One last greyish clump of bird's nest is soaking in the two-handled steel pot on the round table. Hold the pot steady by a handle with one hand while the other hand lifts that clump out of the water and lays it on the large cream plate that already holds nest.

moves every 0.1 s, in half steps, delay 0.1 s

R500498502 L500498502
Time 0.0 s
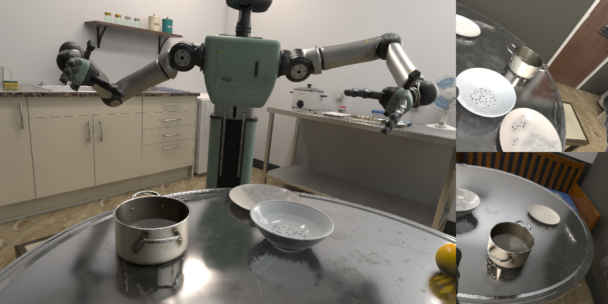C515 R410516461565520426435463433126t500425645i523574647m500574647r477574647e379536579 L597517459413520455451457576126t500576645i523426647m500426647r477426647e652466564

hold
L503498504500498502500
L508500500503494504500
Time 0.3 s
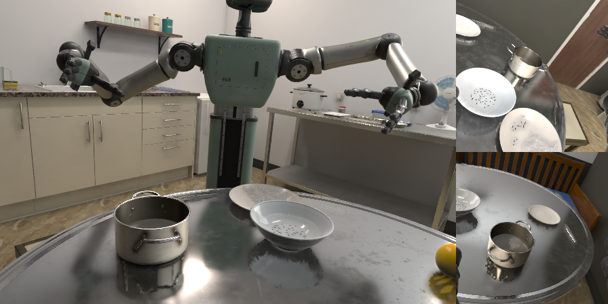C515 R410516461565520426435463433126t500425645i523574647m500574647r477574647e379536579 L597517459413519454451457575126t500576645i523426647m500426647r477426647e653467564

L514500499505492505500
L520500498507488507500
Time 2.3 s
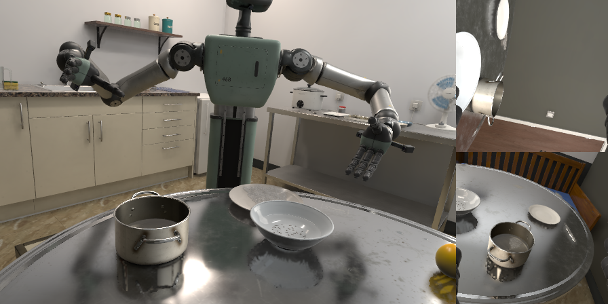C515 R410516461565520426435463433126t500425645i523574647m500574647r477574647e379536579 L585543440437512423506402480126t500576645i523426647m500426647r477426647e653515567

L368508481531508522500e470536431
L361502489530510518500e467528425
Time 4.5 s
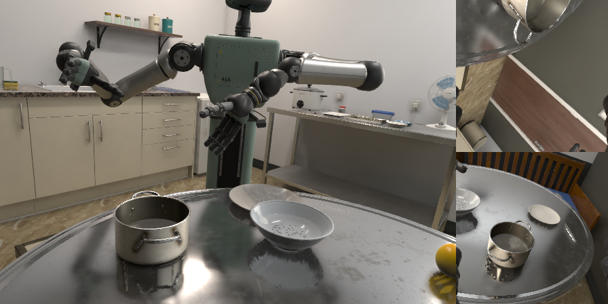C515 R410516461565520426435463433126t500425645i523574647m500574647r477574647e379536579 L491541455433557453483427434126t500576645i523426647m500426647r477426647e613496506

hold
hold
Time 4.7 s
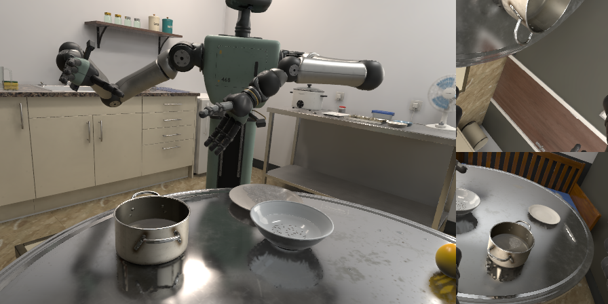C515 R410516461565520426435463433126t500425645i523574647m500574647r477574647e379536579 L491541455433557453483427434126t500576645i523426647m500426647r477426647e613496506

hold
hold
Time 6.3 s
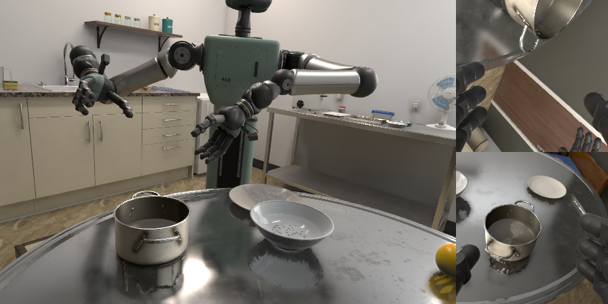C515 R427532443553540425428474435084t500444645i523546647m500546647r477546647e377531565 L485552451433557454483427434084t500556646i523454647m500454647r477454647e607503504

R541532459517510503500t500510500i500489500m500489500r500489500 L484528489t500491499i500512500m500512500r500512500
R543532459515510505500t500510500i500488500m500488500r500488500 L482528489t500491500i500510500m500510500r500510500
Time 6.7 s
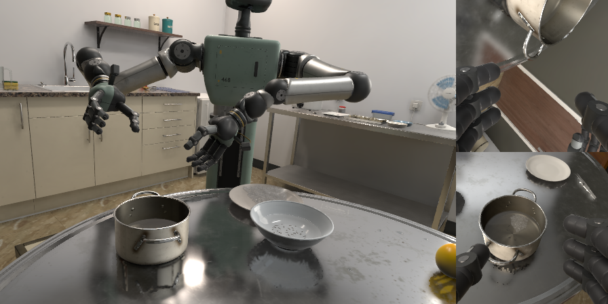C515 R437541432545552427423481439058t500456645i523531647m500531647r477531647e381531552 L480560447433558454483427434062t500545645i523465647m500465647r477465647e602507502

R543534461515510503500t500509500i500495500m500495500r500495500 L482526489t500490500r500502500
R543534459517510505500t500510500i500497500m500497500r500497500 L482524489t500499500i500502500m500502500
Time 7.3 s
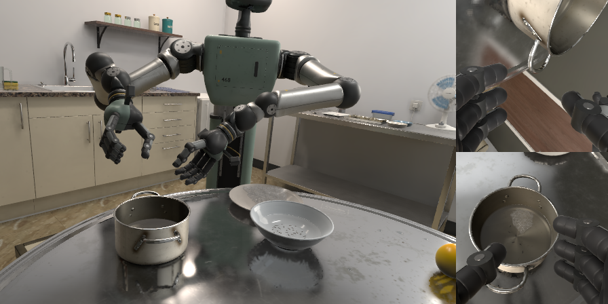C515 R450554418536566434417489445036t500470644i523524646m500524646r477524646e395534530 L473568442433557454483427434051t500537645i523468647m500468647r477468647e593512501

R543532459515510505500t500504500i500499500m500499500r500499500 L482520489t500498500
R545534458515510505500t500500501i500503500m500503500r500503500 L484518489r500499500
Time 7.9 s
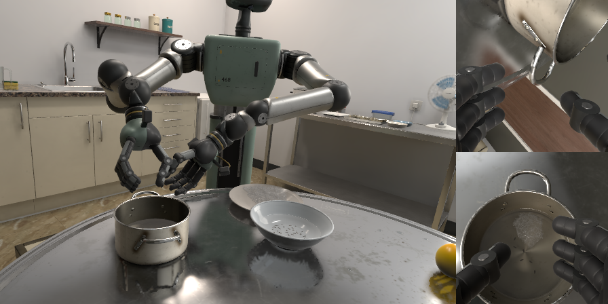C515 R461564406527577442413494451038t500471645i523527646m500527646r477527646e413530513 L468573439433557454483427434050t500535645i523468647m500468647r477467647e586514500

R514510489504504501500 L496502499
L498500500
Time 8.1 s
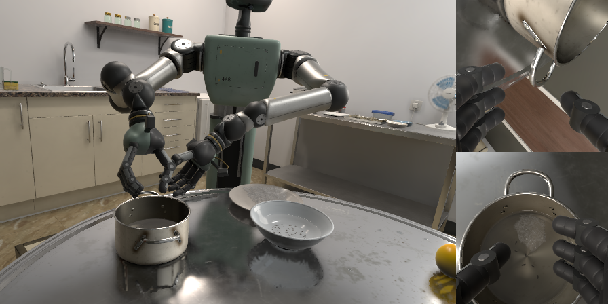C515 R463565405526578443412495452038t500471645i523527646m500527646r477527646e415530511 L467574438433557454483427434050t500535645i523468647m500468647r477467647e585514500

R504498501
hold
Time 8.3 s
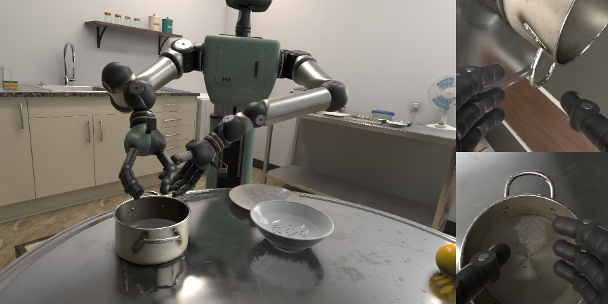C515 R463565404526578444412495452038t500471645i523527646m500527646r477527646e416530511 L467574438433557453483427434050t500535645i523468647m500468647r477467647e585514500

hold
hold
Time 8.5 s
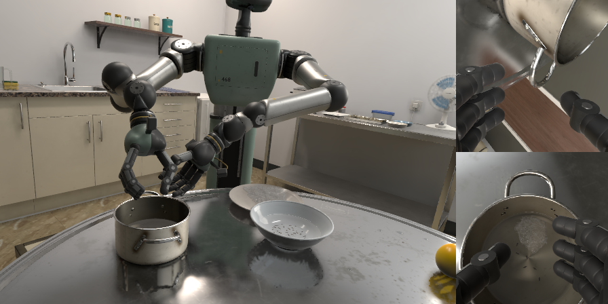C515 R463565404526578444412495452038t500471645i523527646m500527646r477527646e416530511 L467574438433557453483427434050t500535645i523468647m500468647r477467647e585514500

hold
R503496504
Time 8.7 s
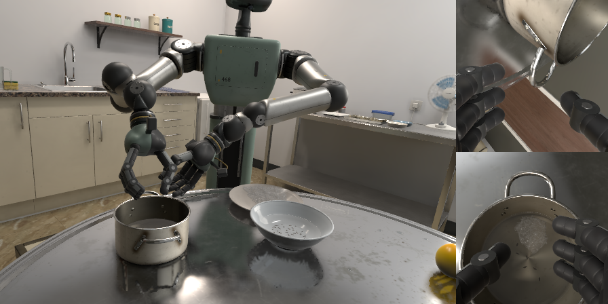C515 R463565404526578444412495452038t500471645i523527646m500527646r477527646e416530511 L467574438433557453483427434050t500535645i523468647m500468647r477467647e585514500

hold
hold
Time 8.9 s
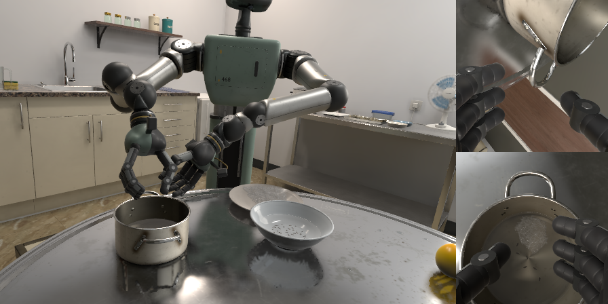C515 R463565405526578444412495452038t500471645i523527646m500527646r477527646e416530511 L467574438433557453483427434050t500535645i523468647m500468647r477467647e585514500

hold
Rt500489500i500492501m500493502r500493502
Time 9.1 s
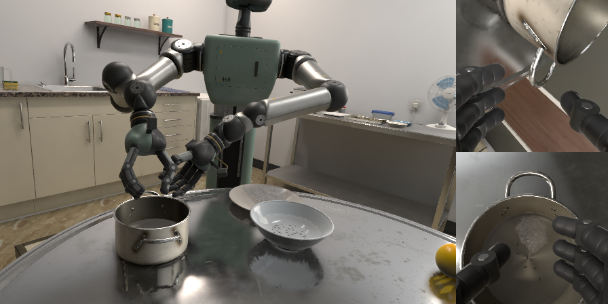C515 R463565405526578444412495452038t500471645i523527646m500527646r477527646e416530511 L467574438433557453483427434050t500535645i523468647m500468647r477467647e585514500

Rr500485496
Rt500491500i500492501m500493501r500485496
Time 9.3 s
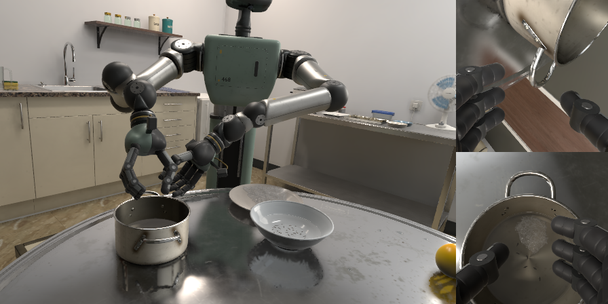C515 R463565405526578444412495452040t500465645i523522647m500523648r477521647e416530511 L467574438433557453483427434050t500535645i523468647m500468647r477467647e585514500

Ri500491499m500490499r500485495
Ri500493499m500489499r500486494
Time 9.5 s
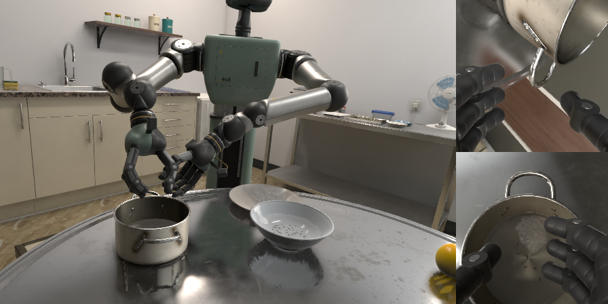C515 R463565405526578444412495452039t500462645i523518647m500519648r477511643e416530511 L467574438433557453483427434050t500535645i523468647m500468647r477467647e585514500

Rm500491499r500486493
Rr500487493
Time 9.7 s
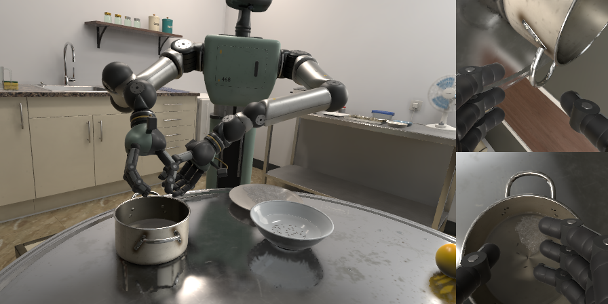C515 R463565405526578444412495452032t500461645i523513647m500511647r477501638e416530511 L467574438433557454483427434050t500535645i523468647m500468647r477467647e585514500

Rr500487492
Rr500488491
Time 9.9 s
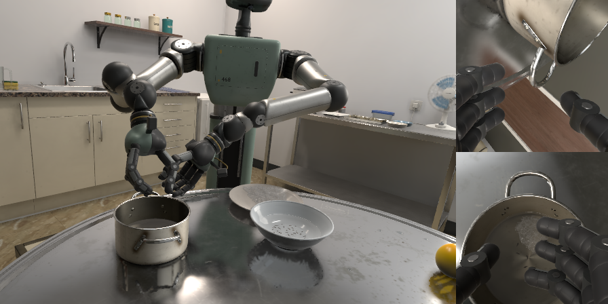C515 R463565405526578444412495452031t500461645i523513646m500510647r477493634e416530511 L467574438433557453483427434050t500535645i523468647m500468647r477467647e585514500

Rr500488491
Rr500489490
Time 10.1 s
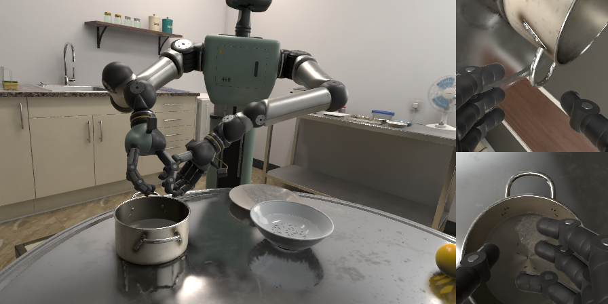C515 R463565405526578444412495452031t500461645i523513646m500510647r477488629e416530511 L467574438433557453483427434050t500535645i523468647m500468647r477467647e585514500

Rr500492492
Rr500496495 L500500500t500498500i500502500m500502500r500502500
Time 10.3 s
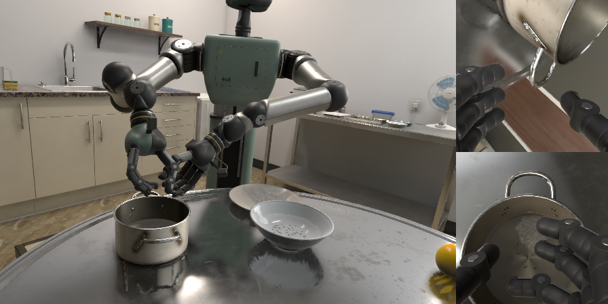C515 R463565405526578444412495452031t500461645i523513646m500510647r477482624e416530511 L467574438433557454483427434050t500535645i523468647m500468647r477467647e585514500

R502506500504502499500r500498496 L495506493t500495500i500506500m500506500r500505500
R505518493506506501500r500499497 L487514488t500495500r500505500
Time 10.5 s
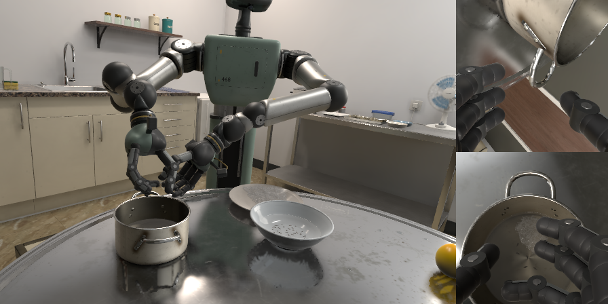C515 R463566404526579444412495452031t500461645i523513646m500510647r477480621e416530511 L466574438433557453483427434047t500534645i523469647m500469647r477469647e583514500

R507534486510510500500r500499497 L484518483t500495500i500506500m500506500r500506500
R511546482514512499500r500499497 L482520483t500494500i500506500m500506500r500506500
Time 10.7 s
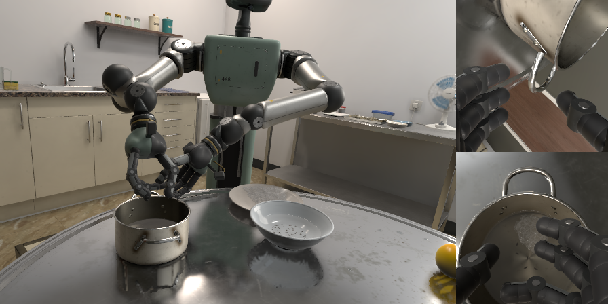C515 R464571402524582447410498456031t500461645i523513646m500510647r477480619e419529509 L464577435433557454483427434039t500530645i523474647m500474647r477473647e580516500

R510554480516512501500r500499497 L483518485t500494500i500506500m500506500r500506500
R510556480516512501500r500499497 L484514489t500494500i500506500m500506500r500506500
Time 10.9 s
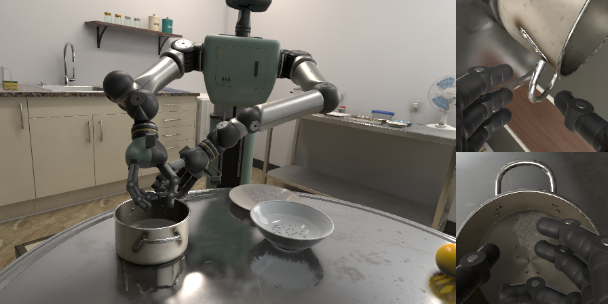C515 R465576400522584451409500459031t500461645i523513646m500510647r477479618e424528506 L462579434432557454483427434033t500528645i523477647m500477647r477476647e577517500

R509552484512510500500r500499497 L493506495t500494500i500506500m500506500r500506500
R506546489508506500500r500500497 Lt500494500i500506500m500506500r500506500
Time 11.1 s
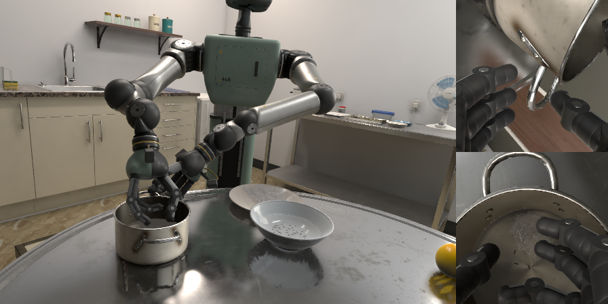C515 R466582398520587455407503463031t500461645i523513646m500510647r477479616e429526503 L461580433432557454483427434026t500524645i523480647m500480647r477479647e575517500

R505542493504504501500r500500497 Lt500494500i500506500m500506500r500506500
R505536495502504502500r500500497 Lt500494500i500506500m500506500r500506500
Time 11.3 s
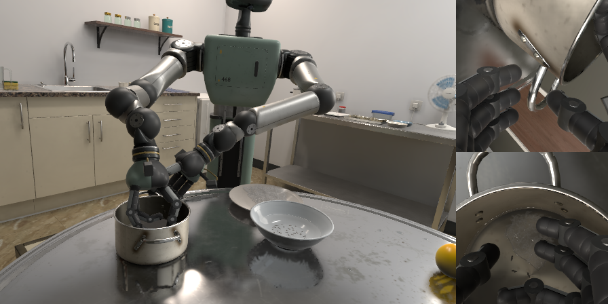C515 R466587397520588456407503464031t500461645i523513646m500510647r477479614e433525502 L461580433433557454483427434020t500521645i523484647m500484647r477483647e575517500

R504532499r500500497 Lt500494500i500506500m500506500r500506500
R502524502r500500497 Lt500494500i500506500m500506500r500506500
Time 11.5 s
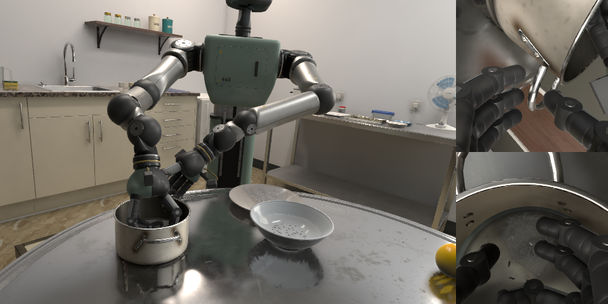C515 R466592396519588457406503465031t500461645i523513646m500510647r477479612e435525501 L461580433433557454483427434011t500517645i523488647m500488647r477487647e575517500

R501520504500500500500r500500497 Lt500494500i500506500m500506500r500506500
R501516504r500500497 Lt500494500i500506500m500506500r500506500
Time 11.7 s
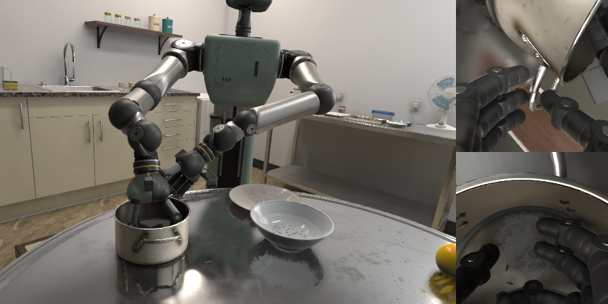C515 R466593396519588457406503465030t500461645i523513646m500509646r477479610e435526501 L461580433433557453483427434007t500515645i523490647m500490647r477490647e575517500

Rr500500497 Lt500494500i500506500m500501500r500506500
Rr500500497 Lt500499500i500502500m500503499r500502500
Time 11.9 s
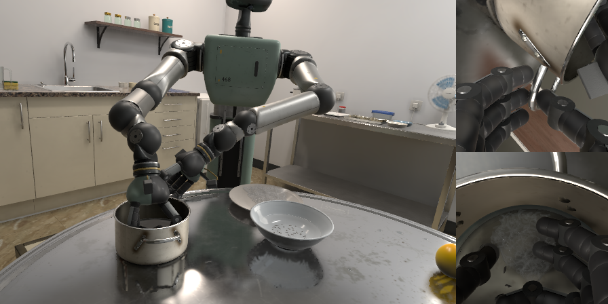C515 R466594396519588457406503465029t500461645i523513646m500508646r477479608e436526501 L461580433433557453483427434004t500512646i523494647m500491648r477493647e575517500

Rr500500497 Lt500494497i500503498m500506497r500503498
Rr500500497 Lt500489494i500506497m500510496r500505497
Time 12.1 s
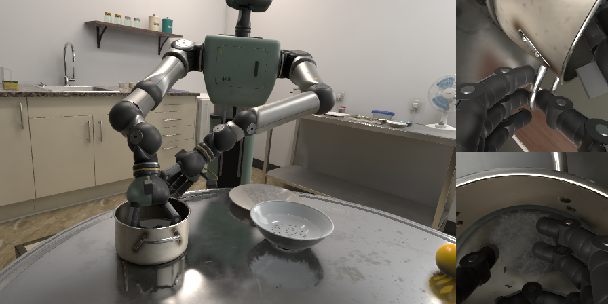C515 R466594396519588457406503465029t500461645i523513646m500508646r477479606e436526501 L461580433433557453483427434003t500512645i523494647m500491648r477494647e575517500

Rt500509500r500500497 Lt500484492i500508496m500511495r500507496
Rt500507502
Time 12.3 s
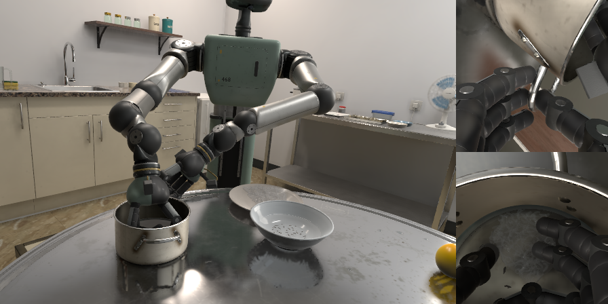C515 R466594396519588457406503465028t500462645i523513646m500508646r477479605e436526501 L461580433433557453483427434001t500510644i523495647m500491647r477498644e575517500

Rt500511500r500500498 Li500508496m500512495
Rt500511500
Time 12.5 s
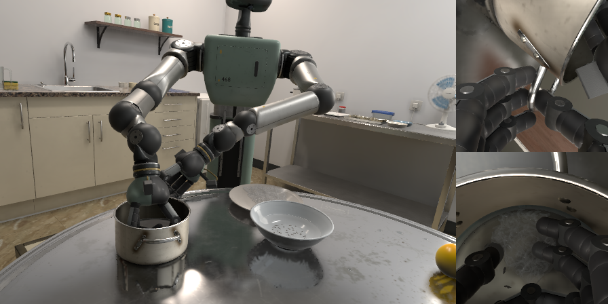C515 R466594396519588457406503465023t500467646i523513646m500508646r477479603e435526501 L461580433433557454483427434001t500510644i523495646m500492647r477498644e575517500

Rt500512499
Rt500512499
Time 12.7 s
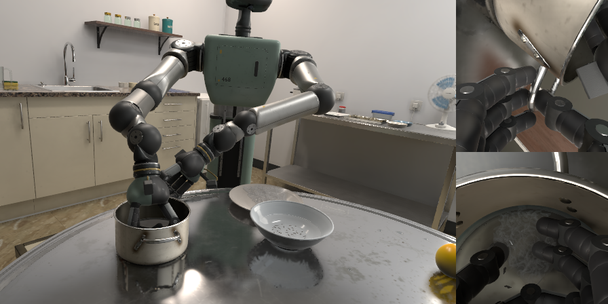C515 R466594396519588457406503465018t500473646i523513646m500508646r477479603e435526501 L461580433433557454483427434001t500510644i523495646m500492647r477498644e575517500

Rt500512499
Rt500512498
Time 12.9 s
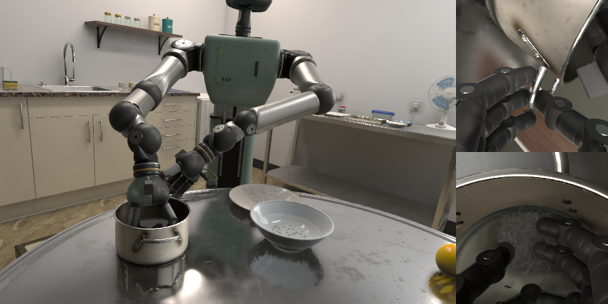C515 R466594396519588457406503465013t500478646i523513646m500509646r477479603e436526501 L461580433433557454483427434001t500510644i523495646m500492647r477498644e575517500

R501504506t500512498
Rt500512497
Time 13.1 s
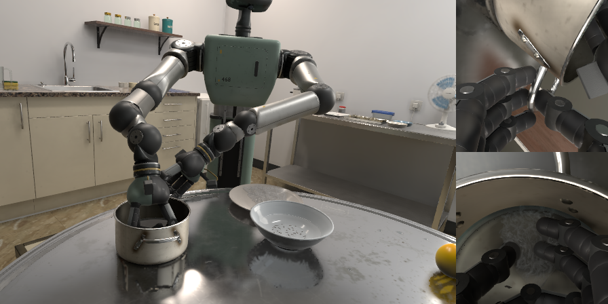C515 R466594396519588457406503465010t500483645i523513646m500510647r477479603e436526502 L461580433433557454483427434000t500510644i523495646m500492647r477498644e575517500

Rt500512497
Rt500512497
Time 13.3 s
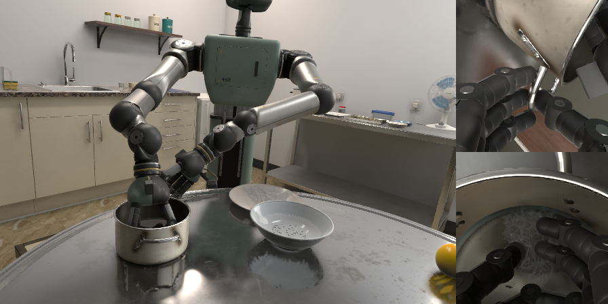C515 R466594396519588457406503465006t500487644i523513646m500511647r477479603e435526502 L461580433433557454483427434000t500510644i523495646m500492647r477498644e575517500

hold
Rt500508497
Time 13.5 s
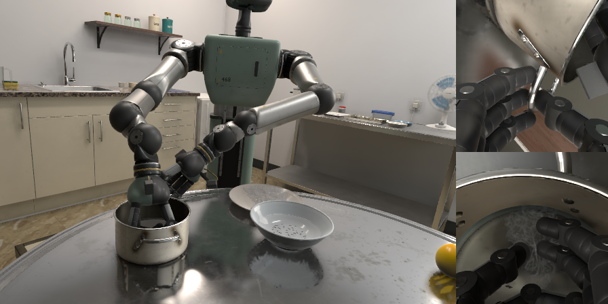C515 R466594396519588457406503465004t500491644i523513646m500512647r477479603e435526502 L461580433433557454483427434000t500510644i523495646m500492647r477498644e575517500

hold
R499498506500500500500
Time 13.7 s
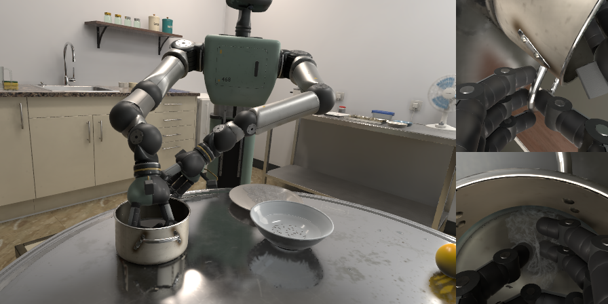C515 R466594396519588457406503465003t500492643i523513646m500513647r477479603e435526502 L461580433433557454483427434000t500510644i523495646m500492647r477498644e575517500

R500484508496500501500
R498464513492498502500
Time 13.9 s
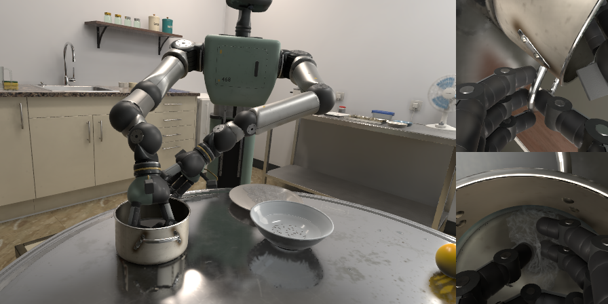C515 R466593396519588456406502465004t500493643i523513646m500514648r477479603e434527503 L461580433432557454483427434000t500510644i523495646m500492647r477498644e575517500

R497438515486496501500e455512519
R498416519480494500500 Li500507497r500505498
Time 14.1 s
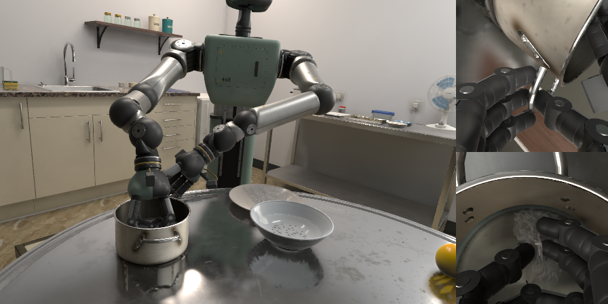C515 R466585398519584450407499463003t500494643i523513646m500514648r477479603e428529505 L461580433433557454483427434000t500510644i523495646m500492647r477498644e575517500

R499404525476494501500
R499402525474494501500
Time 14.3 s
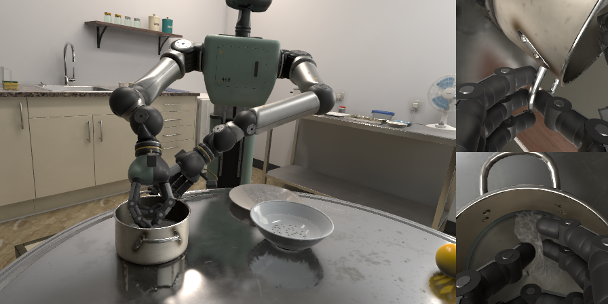C515 R465577400520581444408496462003t500494643i523513646m500514648r477479603e421532509 L461580433433557454483427434000t500510644i523495646m500492647r477498645e575517500

R498408521474494501500
R499422516476494503500
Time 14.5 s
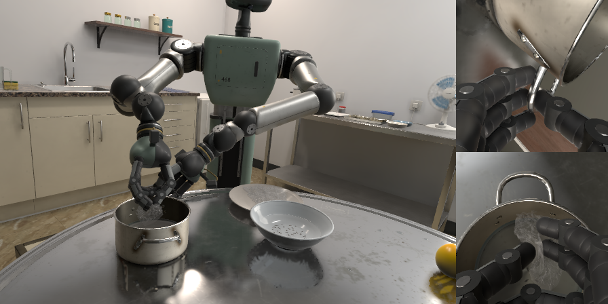C515 R465564402521573435409491460002t500494642i523513646m500514648r477479603e416533513 L461580433433557454483427434000t500510644i523495646m500492647r477498645e575517500

R500444512482494502500e472496514
R502464508490496500500
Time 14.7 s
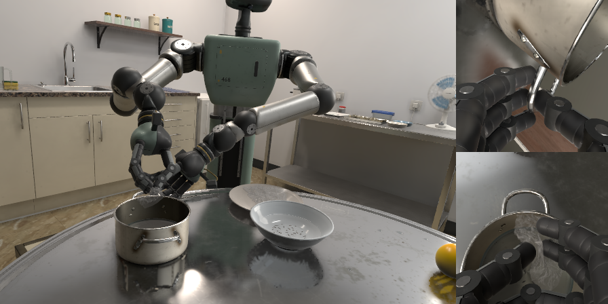C515 R465560403521570432409488459002t500494642i523513646m500514648r477479603e413533515 L461580433433557454483427434000t500510644i523495646m500492647r477498645e575517500

R501482504
hold
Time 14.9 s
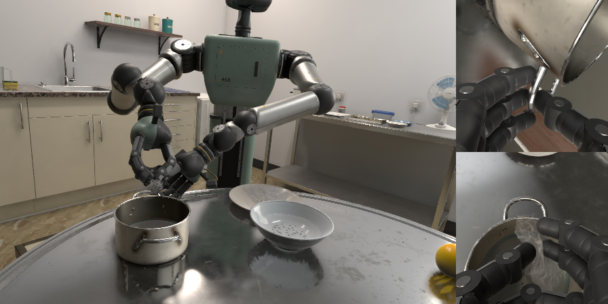C515 R465558403522569431410488459002t500494642i523513646m500514648r477479603e412533515 L461580433433557454483427434000t500510644i523495646m500492647r477498645e575517500

hold
hold
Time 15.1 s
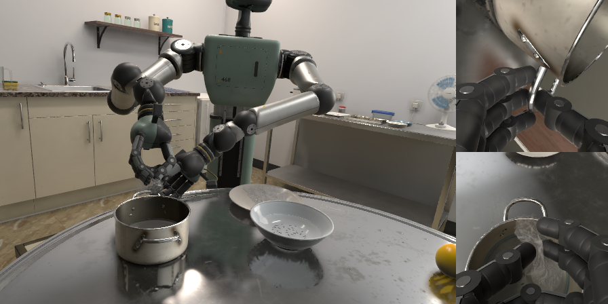C515 R465558403522569431410488459002t500494642i523513646m500514648r477479603e412532515 L461580433433557454483427434000t500510644i523495646m500492647r477498645e575517500

hold
hold
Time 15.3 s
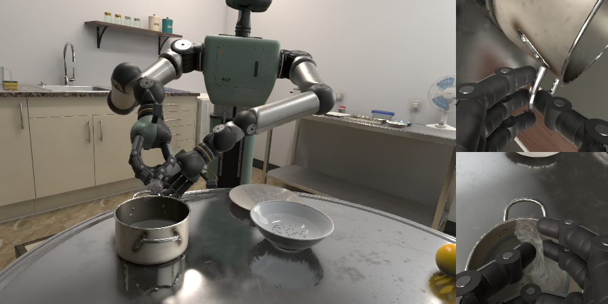C515 R465558403522569431410488459002t500494642i523513646m500514648r477479603e412532515 L461580433433557454483427434000t500510644i523495646m500492647r477498645e575517500

Lt500487494r500506497
hold
